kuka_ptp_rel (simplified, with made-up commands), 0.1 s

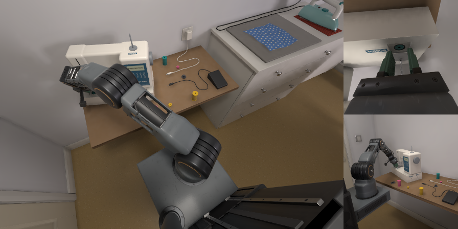R joints -27 57 62 -26 44 60, 672 245 98, 43 -13 -89, 29 96 0, 32. Torso joints 453. Base. Camera -1 132 705, 44 -26 -86, -51 -86 0

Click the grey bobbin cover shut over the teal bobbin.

PTP_REL {A1 0.31, A2 -4.11, A3 4.58, A4 2.83, A5 -1.60, A6 -3.42}
